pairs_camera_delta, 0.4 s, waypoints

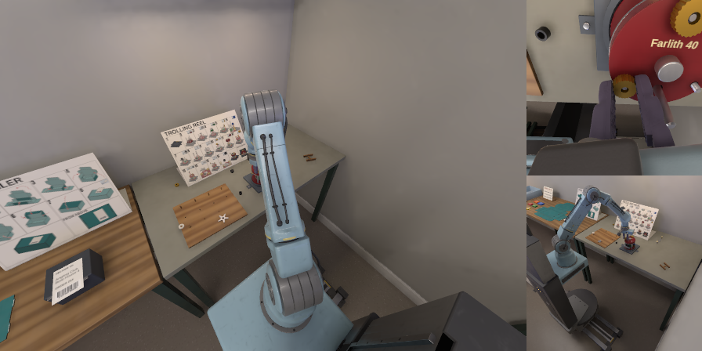R -34 -24 879, 0 71 70, 59 -56 58, 19. Base. Camera 1512, 0 -72 -70

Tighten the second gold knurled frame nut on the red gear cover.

position x=-4 y=-6 z=+6 rotation rx=-0.2 ry=+37.5 rz=+36.7 grip=-9 | base forward=+0 left=+0 turn_left=+0.0
